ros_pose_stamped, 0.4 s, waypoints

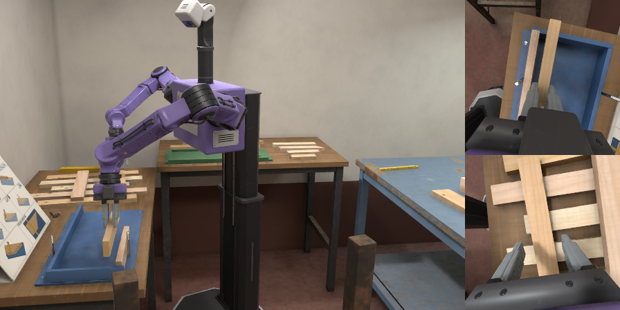R 326 -350 919, 7 32 -95, 97 -24 -1, 66. L 526 334 939, 12 30 -95, 94 -35 0, 17. Base. Camera 815 1661 1530, -45 -85 -27, -88 47 1
right_pose: {position: {x: 0.3257, y: -0.3499, z: 0.9193}, orientation: {x: -0.777, y: -0.608, z: -0.127, w: 0.104}}
right_gripper: {position: 0.0662}
left_pose: {position: {x: 0.5261, y: 0.3342, z: 0.9393}, orientation: {x: -0.811, y: -0.562, z: -0.136, w: 0.092}}
left_gripper: {position: 0.0172}
base: {forward: 0.0000, left: 0.0000, turn_left: 0.000}

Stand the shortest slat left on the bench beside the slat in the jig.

right_pose: {position: {x: 0.3216, y: -0.3540, z: 0.9072}, orientation: {x: -0.777, y: -0.608, z: -0.129, w: 0.101}}
left_pose: {position: {x: 0.5266, y: 0.3347, z: 0.9395}, orientation: {x: -0.811, y: -0.561, z: -0.136, w: 0.095}}
left_gripper: {position: 0.0091}
